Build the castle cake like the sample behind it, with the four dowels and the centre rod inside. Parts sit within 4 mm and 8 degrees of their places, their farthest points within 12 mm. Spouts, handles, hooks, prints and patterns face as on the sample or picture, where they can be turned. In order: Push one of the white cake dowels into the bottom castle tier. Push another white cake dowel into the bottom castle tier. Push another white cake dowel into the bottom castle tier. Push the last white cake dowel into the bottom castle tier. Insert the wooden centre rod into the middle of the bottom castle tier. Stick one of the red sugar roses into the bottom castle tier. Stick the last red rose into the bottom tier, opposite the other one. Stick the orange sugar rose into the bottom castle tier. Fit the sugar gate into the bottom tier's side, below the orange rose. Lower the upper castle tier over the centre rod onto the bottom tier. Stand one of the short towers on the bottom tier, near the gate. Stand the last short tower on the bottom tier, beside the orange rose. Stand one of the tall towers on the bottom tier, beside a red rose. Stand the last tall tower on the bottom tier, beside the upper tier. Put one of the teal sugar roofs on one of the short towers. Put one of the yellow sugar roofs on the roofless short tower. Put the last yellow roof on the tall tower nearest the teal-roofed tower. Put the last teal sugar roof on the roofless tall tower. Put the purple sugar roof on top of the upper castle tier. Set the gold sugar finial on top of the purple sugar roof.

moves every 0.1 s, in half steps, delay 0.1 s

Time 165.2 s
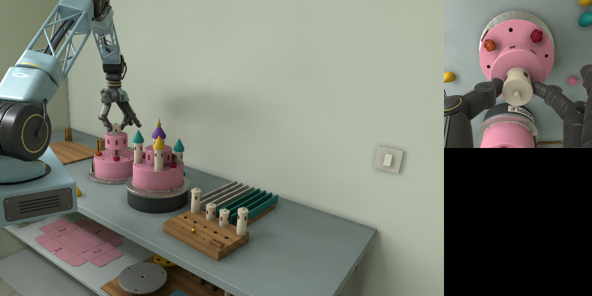C517 R387607653501600501568499573038t500468676i530597676m500529678r470603673e396480551

R500508498
R500504500
R500500500
hold
hold
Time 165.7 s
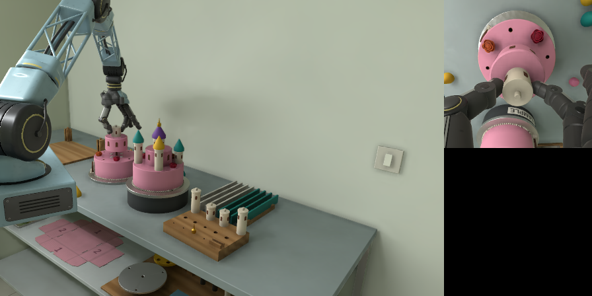C517 R387609653501600501568499573037t500468675i530597676m500529678r470603673e396481552

R502510500
R502522500
R502532500
R500534500
R500532500
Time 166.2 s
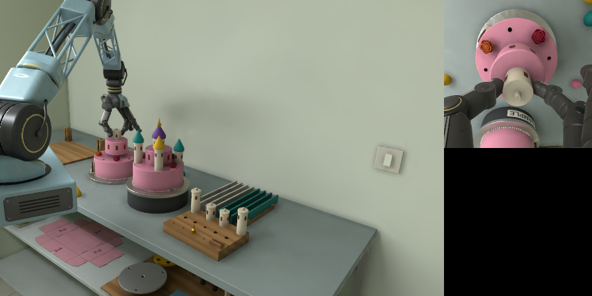C517 R387613653501600500568499573037t500468675i530597676m500529678r470603673e396483554

R500526500
R500516500
R502508498
hold
hold
R502506500t500503499m500494499r500503499
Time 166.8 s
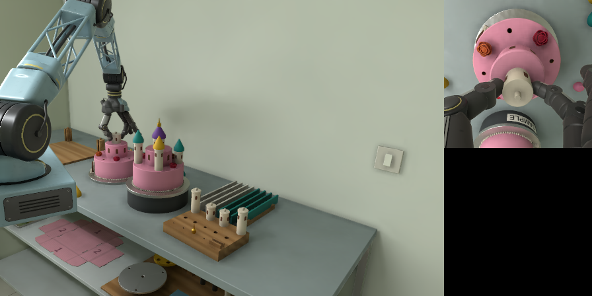C517 R387617653501600501568499573037t500469675i530597676m500528677r470603673e396484555

R502504500t500499500m500499500r500501500
Rm500501500
hold
Rt500499500m500501500
Ri500502499m500501500r500502499
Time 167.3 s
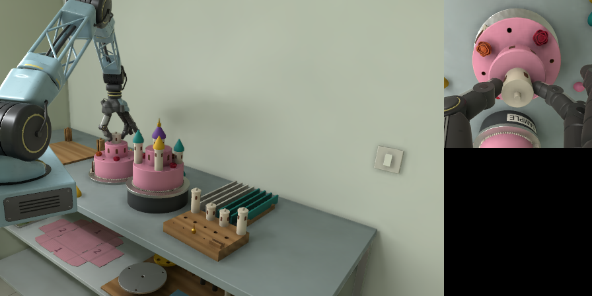C517 R387617653501600501568499573041t500466675i530597676m500530677r470603674e396485555

Rt500495500i500505497m500505500r500505497
Rt500492500i500515491m500509500r500509494
Rt500491500i500516490m500507500r500515489
Rt500496500i500516489r500511492
Ri500514490r500507494
R500496500t500501501i500510492r500510491
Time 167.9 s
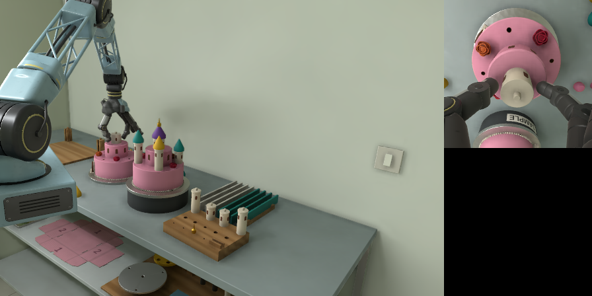C517 R387618653501600501568499573057t500458675i530613666m500538678r470614666e396485555

R500486500i500507494r500509492
R500470498r500511490
R500446498r500509492
R502428498r500505496
R502432500r500505496
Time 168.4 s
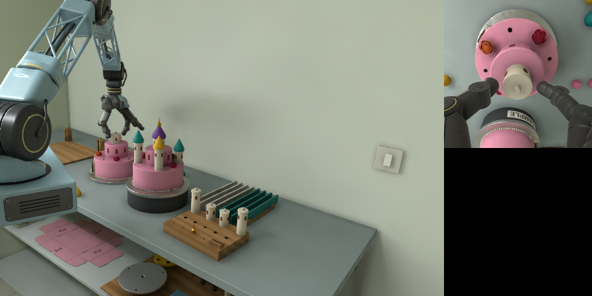C517 R387611653501600501568499573056t500459676i530624657m500538678r470620661e396482553

R502452498t500502500m500499501
R513474495t500505500m500496501
R531488493t500505500
R560490485500498500500t500505500m500495500
R585488476500496500500t500503499m500495499r500501499
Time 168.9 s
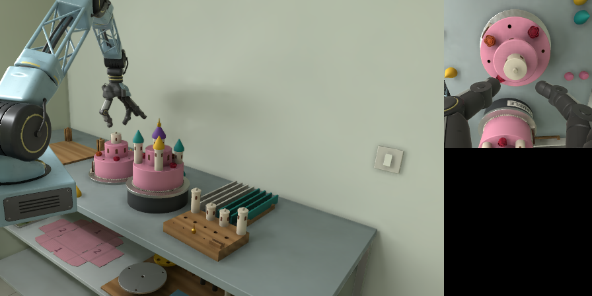C517 R390600652501600501568499573050t500462676i530624657m500536678r470623658e397477549

R597486467500496500500t500508498i500495504m500488497r500498501
R603486464500494500500t500502499i500501500m500498499r500501499
R602484462500494500500t500500501m500501500r500504497
R602484458498494500500t500498501r500505496
R598484453498492500500m500503501
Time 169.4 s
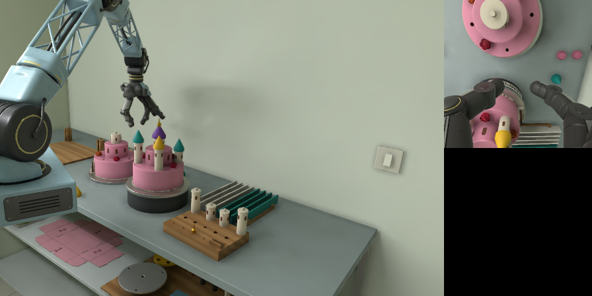C517 R418596643501600501564498577040t500467676i530625657m500530677r470623659e411471539

R598484449500492500500m500501501r500501499
R595484445500492500500e546482456
R594484441498492500500e544484456
R591486438498492500500e538482455
R586488435500492500500e533480454
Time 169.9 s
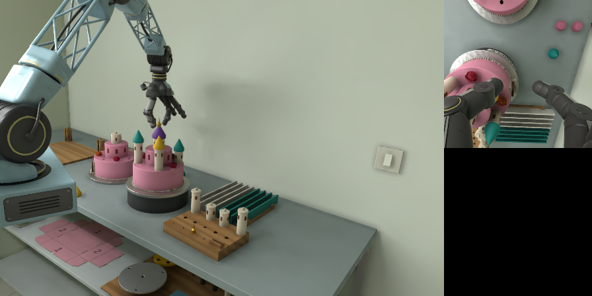C517 R442592630500600501559499581043t500466676i530625657m500532678r470624657e420467530

R583490429500492498500e531480453
R582496425498492498500e529482453
R580502422498492500500e527484453
R575504419500492500500
R570510414500490500500
